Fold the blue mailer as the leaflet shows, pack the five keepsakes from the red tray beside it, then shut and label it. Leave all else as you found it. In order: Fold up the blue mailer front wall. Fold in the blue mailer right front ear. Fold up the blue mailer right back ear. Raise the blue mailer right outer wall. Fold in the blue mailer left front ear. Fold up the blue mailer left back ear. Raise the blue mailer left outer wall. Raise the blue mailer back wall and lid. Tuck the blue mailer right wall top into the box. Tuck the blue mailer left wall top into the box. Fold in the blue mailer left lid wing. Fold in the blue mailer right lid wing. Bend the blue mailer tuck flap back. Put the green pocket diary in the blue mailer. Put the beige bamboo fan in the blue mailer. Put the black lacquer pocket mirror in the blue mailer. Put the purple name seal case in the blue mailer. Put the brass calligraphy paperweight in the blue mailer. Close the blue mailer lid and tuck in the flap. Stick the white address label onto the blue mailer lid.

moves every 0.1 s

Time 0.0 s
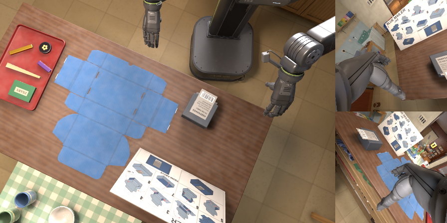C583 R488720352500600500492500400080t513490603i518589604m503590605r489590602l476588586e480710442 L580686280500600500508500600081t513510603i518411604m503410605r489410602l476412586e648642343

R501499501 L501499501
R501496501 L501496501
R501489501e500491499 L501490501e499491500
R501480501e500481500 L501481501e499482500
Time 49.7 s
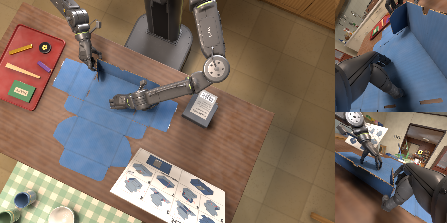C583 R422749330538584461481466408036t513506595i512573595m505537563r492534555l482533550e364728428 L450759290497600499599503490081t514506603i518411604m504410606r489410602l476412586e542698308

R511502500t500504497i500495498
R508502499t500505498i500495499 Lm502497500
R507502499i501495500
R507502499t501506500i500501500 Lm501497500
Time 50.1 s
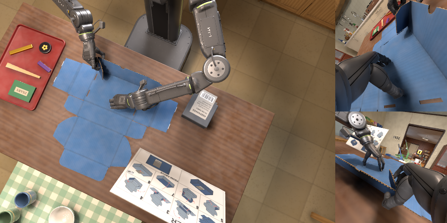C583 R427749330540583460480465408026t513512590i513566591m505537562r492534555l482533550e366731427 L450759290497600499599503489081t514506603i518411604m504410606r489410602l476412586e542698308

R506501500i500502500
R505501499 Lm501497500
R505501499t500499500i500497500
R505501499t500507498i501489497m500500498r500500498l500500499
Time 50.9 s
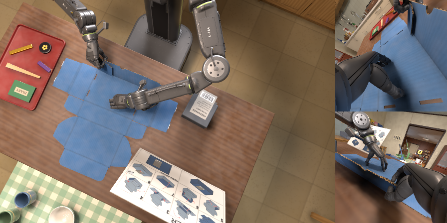C583 R430750330540583460480466408002t513527587i517547583m505537560r492534553l483533548e368734426 L449760291498600499599502489081t514506603i518411604m503410605r489410602l476412586e541698308

R504500499i501491500m500500497r500500498
R505501498t504519491i501490499l500500498
Rt504520488i502488496m500500497r500500498 Lm502496501
R505502496t504521486i502486494r500500498l501501498
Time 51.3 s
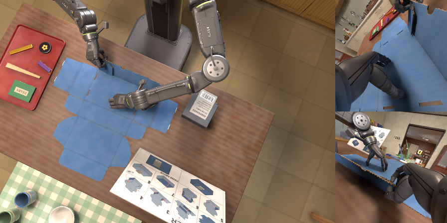C583 R430750331540583460480465408001t514529590i517547586m505537557r492534551l482533546e369734426 L449760291498600499599502489081t512507602i518411604m503409605r489410602l476412586e541699308

Rt504522485i502485493m500500498r500500498
Rm500500498r500500498l500501498
Lt501499500m502499501
Rm500500498r500501498 L502507501t502499500m501500501
L502499501
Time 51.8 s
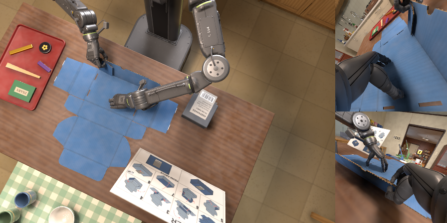C583 R430750330540582460480465408001t514528590i516546586m505538554r492535549l482534543e369735425 L449760291498600499599502489081t511507602i518411604m503407605r489410602l476412586e541699308

R505503497 L502490500m501501501
R508503496501501501500 L503489497t502501501
R511502496501502501500i503486491m500500499r500501499l500501499 L504491495t500503501m500503500
R514500497500503501500 L505497494t500504501
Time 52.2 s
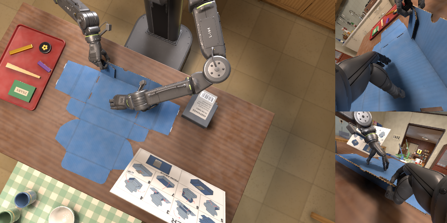C583 R433751329539583460478466408001t514529590i516546587m505538553r492536548l482535543e371737424 L450757289500600500599500489081t513509603i518411604m504410606r489410602l476412586e542697308

R514500497 L505501494
R511500497500502500500 L504506495m499500500
L503509497
L502510500
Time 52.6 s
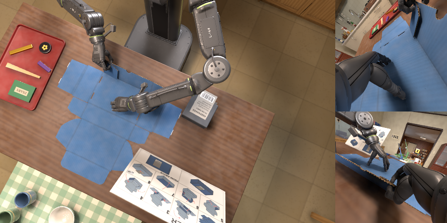C583 R436750328538583459476466409000t514529590i516546587m505538552r492536547l482535542e375741421 L452759288500600500599500489081t513510603i518411604m503410605r489410602l476412586e542698308

L502510501
L503511501
R500500501500499501500t502518489i502489494 L503513501
R499497502497496501500t501506497i501496498e492492502
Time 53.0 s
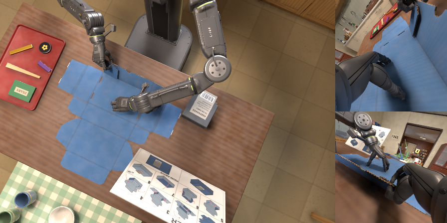C583 R436750328538583459476466409001t514529591i516546587m505538552r492536547l482535542e375741421 L452760288497600499599502489081t513511603i518411604m503409604r489410602l476412586e543699309

R497493505495493502500t500499500i500500499 L502512501m500502502
R497484508492487501500i500501499
R497477510492483502500t500498499i500501499 Lm500503502
R491475504494481505500t500498499i500502500
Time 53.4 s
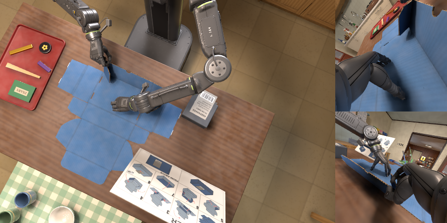C583 R436745331542580458491457410003t514527590i516547587m505538552r492536547l482535542e369734424 L452760288497600499599503489081t513511603i518411604m503409604r489410602l476412586e543699309

R482478495499482509500t500493500i499506502m500499502r500500501l500500501
R472483483503485514500t499489500i497513503m500499505l500499503 Lt500499500m501504503
R465488475507488517500t499486501i497518504m500498506r500498505l501498505
R462491471509491519500t498489501m500499506r500499503l500499503
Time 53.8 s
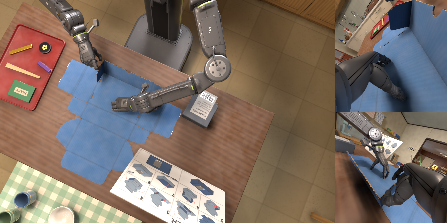C583 R426740325535588468513461409022t513514591i514562591m505536558r492535550l482534546e359719418 L452760288497600499599503489081t513511603i518411604m503409604r489410602l476412586e543699309

R460492470510492519500t499494500m500500505r500497504l501498503
R460492470510492520500r500498503l500499502 Lm501505503
R460493469510491520500t500500499i500501500m500501502l501499502
R459496465509491518500
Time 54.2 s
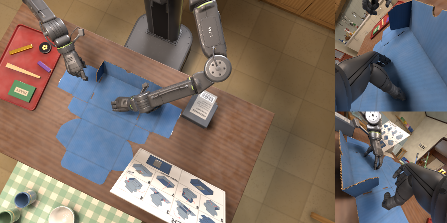C583 R412738316516597481530477407028t513511591i513567591m505536562r492532554l482532549e356708408 L452760288497600499599503489081t513512603i518411604m503409605r489410602l476412586e543699309

R458501460508491516500r500501501l500500501 Lt500498501
R458508454506491511500l500500501 Lm500505503
R459515451504491507500 L502512501501500496500t500497501
R460521450502492504500r500501501e516500463 Lt500497500m500506503
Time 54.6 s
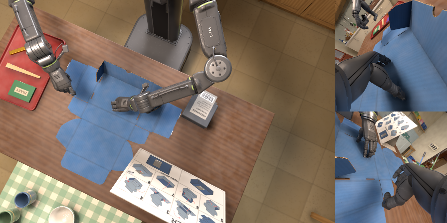C583 R397741300506599490542488410028t513511590i513567591m505537562r492533555l482532550e358704396 L452760288497600499599503489081t513511603i518411604m504409605r489410602l476412586e543700309

R462527453501493502500 Lt500497500
R469538465500495501500 Lt500496501
R477547479500497501500 Lt500495501
R486549491 Lt500494501m500507503
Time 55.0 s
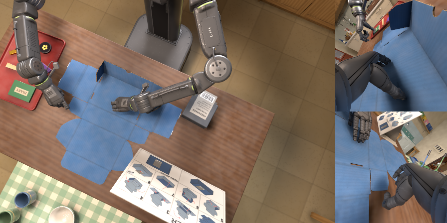C583 R387753289506599491548489413028t513511590i513567591m505537562r492534555l482532550e364707386 L452760288497600499599503489081t513511603i518411604m504409605r489410602l476412586e543699309

R493543497 Lt500493502
R497531500 Lt500493502m500508503
R499519500 Lt500493502
R499510500 Lm500509503
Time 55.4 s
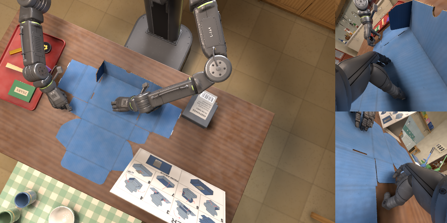C583 R386763289505599491548489413028t513511590i513567591m505537562r492534555l482532550e367713385 L452760288497600499599503489081t513510603i518411604m504409605r489410602l476412586e543699309

Lt500494501
R500504500 Lt500495501
Lm500510503
Lt500496500
Lm500511503
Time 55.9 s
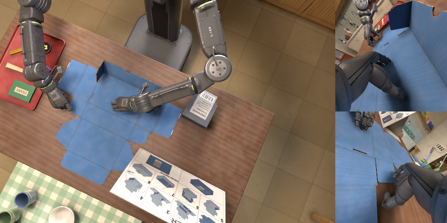C583 R386763289505599491548490413028t513512590i513567591m505537562r492534555l482532550e367713385 L452760288497600499599503489081t512510603i518411604m503408605r489410602l476412586e543699309

hold
Lt500495501
Rt501499500 Lm500512503
hold
Rt501498501 Lt501495501m500512503
Lm500512503
hold
Lm500513503
Rt500498500
hold
Lm500514503
hold
hold
Lm500515503
hold
hold
hold
Lm500516503
hold
hold
hold
Lm501516503
hold
Lm501517503
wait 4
Lm500517502
Lm500518502
hold
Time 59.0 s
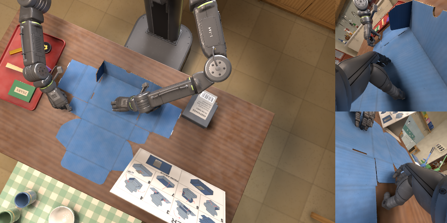C583 R386763289505599491548490413028t513511591i513567591m505537562r492534555l482532550e367713385 L452760288497600499599503489081t513510602i518411604m503410605r489410602l476412586e543699309

hold
hold
hold
hold
Lm501518503
hold
hold
hold
hold
hold
Rt499497500
hold
Lm500518503
hold
hold
hold
hold
Rt500498500 Lm501519503
hold
hold
hold
hold
hold
hold
Lm500519502
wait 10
Lm501519502
hold
hold
Rt500497499
hold
hold
hold
hold
Lt500496501
hold
Rt500498499
hold
hold
Lt500495501
hold
hold
hold
hold
hold
Rt500497500
hold
Lm500518503
hold
hold
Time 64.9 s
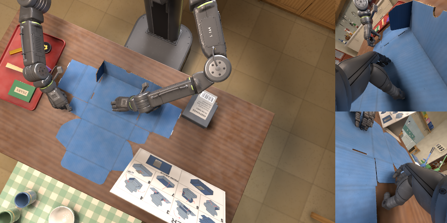C583 R386763289505599491548490413028t513511591i513567591m505537562r492534555l482532550e367713385 L452760288497600499599503489081t513510602i518411604m503410605r489410602l476412586e543699309

hold
Lt500496501
Lm501518502
hold
hold
hold
hold
hold
hold
hold
hold
hold
Rt500498499
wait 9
Lm501517503
Rt500497500
hold
hold
hold
hold
hold
hold
Lm500517502
hold
R503504498
R506503496
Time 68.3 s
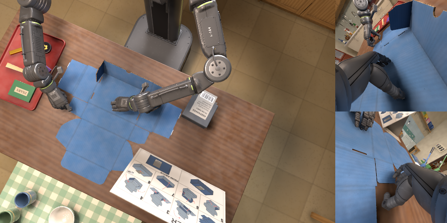C583 R386763289505599491548490413029t513510591i513567591m505537562r492534555l482532550e368713385 L452760288497600499599503489081t513510603i518411604m503410605r489410602l476412586e543699309

R510503493
R512503491500501499500t501499499
R512503492t501500499
R510503494500501500500
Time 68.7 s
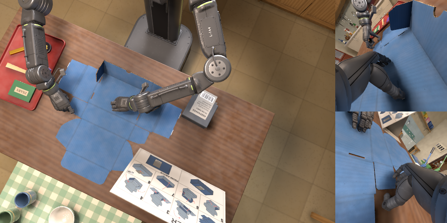C583 R389763286505599491547490412030t512510591i513567591m505537562r492534555l482532550e369713382 L451760288497600499599503489081t513510603i518411604m503411605r489410602l476412586e543699309

R509503496
R509503496 Lm501516503
R507502497499500497500
R504501498497500494500t502499499
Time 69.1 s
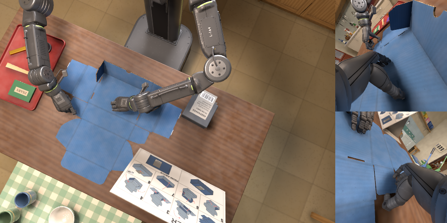C583 R391763285506599491547489412030t512509591i513567591m505537562r492534555l482532550e370713381 L452760288497600499599503489081t513510603i518411604m503411605r489410602l476412586e543699309

R502501499496500492500
R502501499496500491500
R502500500495500488500
R502499500493500485500t503500499
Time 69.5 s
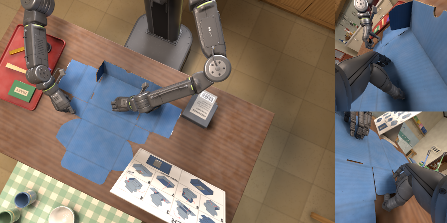C583 R391762285517597485545479413030t512509591i513567591m505537562r492534555l482532550e370715383 L451760288497600499599503489081t513510603i518411604m503411605r489410602l476412586e543699309

R501498500492500482500
R501498500491501481500
R501498500491501480500
R501498500491501480500t504501499
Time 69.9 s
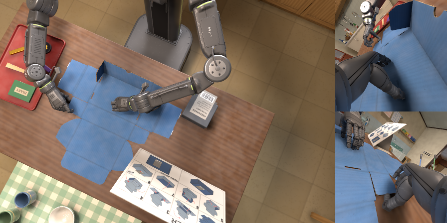C583 R391760285537590476539462416031t512509591i513567591m505537562r492534555l482532550e371721386 L451760288497600499599503489081t513510603i518411604m503411605r489410602l476412586e543699309

R502496499493500484500e507512503 Lm501515503
R504493499495500489500
R507487497497500493500t505500499
R510482496498500495500
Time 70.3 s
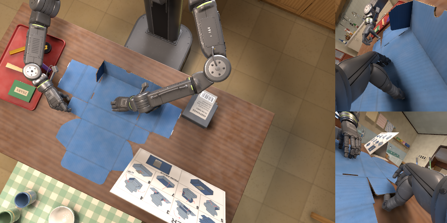C583 R391757285548583471534452419031t512509591i513567591m505537562r492534555l482532550e373724387 L451760288497600499599503489081t513510603i518411604m504411605r489410602l476412586e543700309

R515478494498500496500 Lm500514503
R521475491t505501499
R528476488500501500500
R528477486502501503500t499501500 Lm501512503
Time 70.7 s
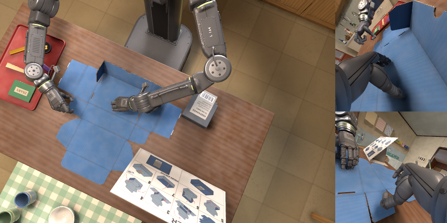C583 R398748282549582471533451419029t517510591i513567591m505537562r492534555l482532550e372722386 L452760288497600499599503489081t513508603i518411604m504411606r489410602l476412586e543699309

R530482486503501506500t497501500
R532487485503500508500
R534495484504500510500e505482480 Lm500512502
R534502484505500511500e508481477
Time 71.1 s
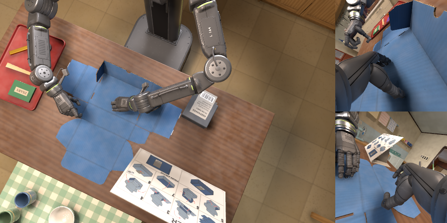C583 R408745277541587474537458417029t514511591i513567591m505537562r492534555l482532550e373717381 L452760288497600499599503489081t513508603i518411604m504411606r489410602l476412586e543699309

R533510484506500513500
R531516486507500515500 Lm500511502
R527522487507500516500
R523527489507500517500
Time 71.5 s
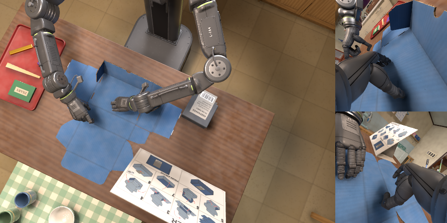C583 R418751273526595482543472414029t514511591i513567591m505537562r492534555l482532550e377712373 L452760288497600499599503489081t513508603i518411604m503412605r489410602l476412586e543699309

R518528491506500514500
R514526493505500510500 Lm500510503
R509519496
R504511498
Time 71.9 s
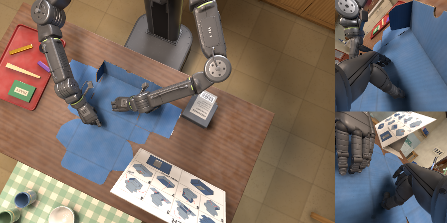C583 R422759271515598487546481413029t514511591i513567591m505537562r492534555l482532550e384711367 L452760288497600499599503489081t513508603i518411604m503411605r489410602l476412586e543699309

hold
hold
R494489502499500499500 Lm500510503
R486472506499500498500
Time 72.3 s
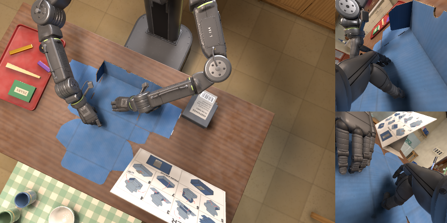C583 R421758271515598486546481413029t514511591i513567591m505537562r492534555l482532550e384711367 L452760288497600499599503489081t513508603i518411604m504411605r489410602l476412586e543699309

R473460513499500498500 Lm500509502
R461459519
R455467530499496501500e462484531
R454476541499491504500
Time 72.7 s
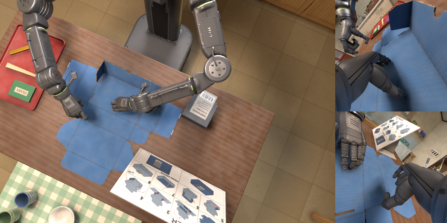C583 R409745279516598485547479414029t513511591i513567591m505537562r492534555l482532550e373706374 L452760288497600499599502489081t513508603i518411604m503411605r489410602l476412586e543699309

R457486551500488506500
R461494556501486507500
R464502559502487506500 Lm500508503
R467508560503488504500
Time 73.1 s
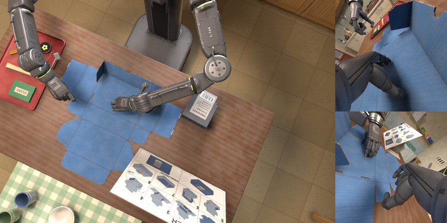C583 R395743298510599486560483422029t513511591i513567591m505537562r492534555l482532550e361704390 L452760288497600499599502489081t513508603i518411604m503411605r489410602l476412586e543699309

R468513561504490503500
R469516560504491503500
R473525553504492502500e487497543
R478536542504493502500e493503533 Lm500507503
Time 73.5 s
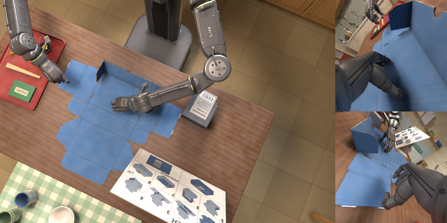C583 R385749317508599490568488428029t513511591i513567591m505537562r492534555l482532550e355704407 L452760288497600499599503489081t513508603i518411604m503411605r489410602l476412586e543699309

R485542527e499509519
R492542514e502512508 L503513500
R497532505
R500522501 Lt501498501m500507502
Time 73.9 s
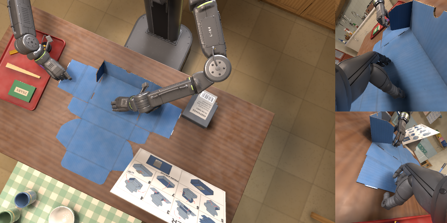C583 R382761323507599493571490430029t513511591i513567591m505537562r492534555l482532550e355707412 L452760288497600499599503489081t513508603i518411604m503411605r489410602l476412586e543699309

R500511499
R501505499 Lm500506502
Rt499500500
Lt501498500
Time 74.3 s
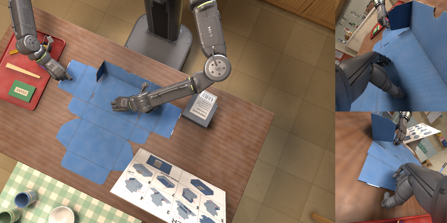C583 R382763323507600493570490430028t513511590i513567591m505537562r492534555l482532550e355708412 L452760288497600499599502489081t513508603i518411604m503411605r489410602l476412586e543699309

hold
hold
Lt501499500
Lm500506502
hold
hold
Rt500499500
Lt502499500
hold
hold
Lm501506503
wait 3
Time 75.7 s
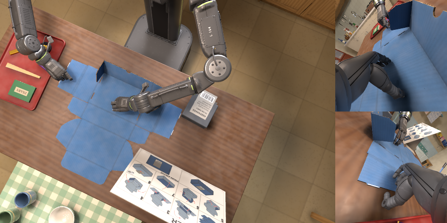C583 R382763323507600493570490430028t513511590i513567591m505537562r492534555l482532550e355708412 L452760288497600499599503489081t513507603i518411604m504410605r489410602l476412586e543699309

R500504499
Rt499499500
hold
hold
hold
Lm500506502
hold
hold
hold
Lt502499500
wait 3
Rt500499501
hold
hold
Lt503499501
Rt499499500
hold
Lm500506503
hold
hold
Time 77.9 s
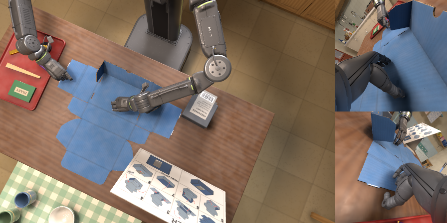C583 R382763323507600493570490430028t513511590i513567591m505537562r492534555l482532550e355708412 L452760288497600499599503489081t513507603i518411604m503410605r489410602l476412586e543699309

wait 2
R501492493500501499500 Lm500506502
R503481486500503499500
R506480469499507499500
R509488456499510500500t500501500
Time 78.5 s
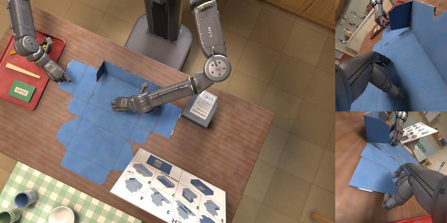C583 R383759318507599493568490427029t512510591i513567591m505537562r492534555l482532550e355707409 L452760288497600499599503489081t513508603i518411604m504411605r489410602l476412586e543699309

R512497445500513500500 Lt502499500
R513501441500514500500
R513502440500514501500 Lm499505502
R512503442499514501500e524499453
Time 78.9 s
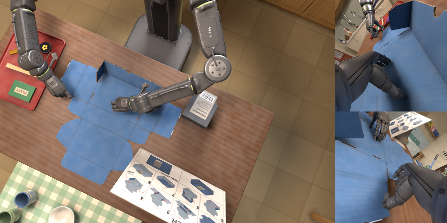C583 R387758299507599492556490418028t512511591i513567591m505537562r492534555l482532550e361709393 L452760288497600499599503489081t514508603i518411604m504411605r489410602l476412586e543699309

R509509454499511501500e523502461
R506514468499508501500e519504473
R504516483
R502513492
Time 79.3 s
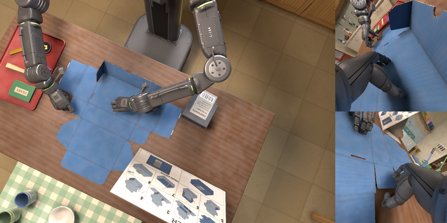C583 R389762287505599492548490413028t512511591i513567591m505537562r492534555l482532550e368710383 L452760288498600499599502489081t513508603i518411604m504410605r489410602l476412586e543699309

hold
R499504499
Lt502499500m499505503
hold
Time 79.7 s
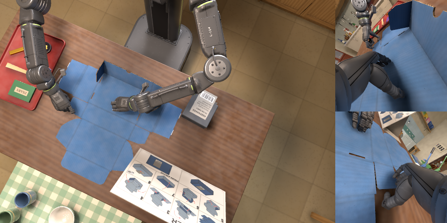C583 R389763286505599491547490412028t513511591i513567591m505537562r492534555l482532550e369710382 L452760288498600499599502489081t513508603i518411604m503410605r489410602l476412586e543699309

R500504500t500499500
hold
hold
hold
Ri500501500
hold
hold
Rt501499500 Lm500506502
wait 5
Lm499506502
hold
hold
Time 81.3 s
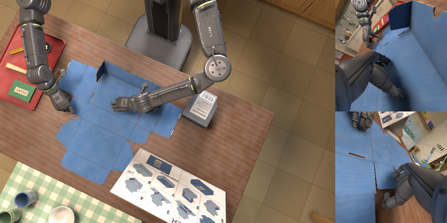C583 R389763286505599491547490412028t513511590i513568591m505537562r492534555l482532550e369710382 L452760288498600499599502489081t513507603i518411604m503410605r489410602l476412586e543699309

hold
hold
Rt501498500
hold
hold
hold
R500504500t501498501
hold
hold
hold
hold
Rt500498500
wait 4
R502503499
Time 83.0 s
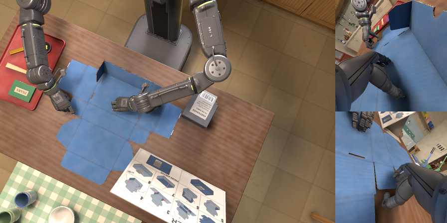C583 R389763286505599491547490412029t513511591i513568591m505537562r492534555l482532550e369710382 L452760288498600499599502489081t513507603i518411604m503410605r489410602l476412586e543699309

R505502497
R506502497 Lm500506503
R507503496
R507503497t502500500
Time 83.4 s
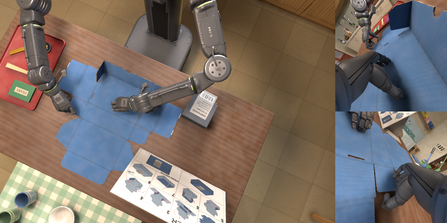C583 R391763285505599491547490412030t512509591i513568591m505537562r492534555l482532550e369710381 L452760288497600499599502489081t513508603i518411604m504410605r489410602l476412586e543699309

R507503497t502501500 Lm499506503
hold
hold
Rt503502499 Lt503499500
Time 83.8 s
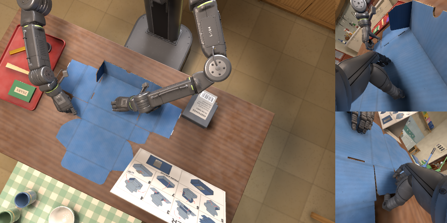C583 R392763285505599491547490412030t512510591i513568591m505537562r492534555l482532550e370710380 L452760288497600499599503489081t513508602i518411604m503411605r489410602l476412586e543699309

hold
Rt504503499
hold
hold
hold
Rt504502499
hold
R504502498 Lm499505502
Rt505502499
hold
Lm500504502
Rt505503499
hold
hold
hold
hold
Lm499503502
hold
Rt505502499
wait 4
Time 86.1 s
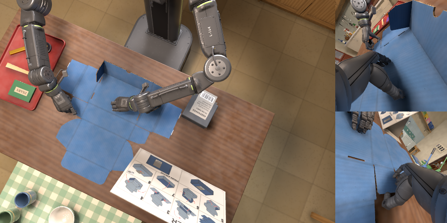C583 R391763285505599491548490413028t513511590i513568591m505537562r492534555l482532550e370710381 L452760288497600499599503489081t513508602i518411604m503411605r489410602l476412586e543699309

R505501498499501497500
R504500498497501493500
R504500498496500491500 Lm499502502
R504499498495500490500
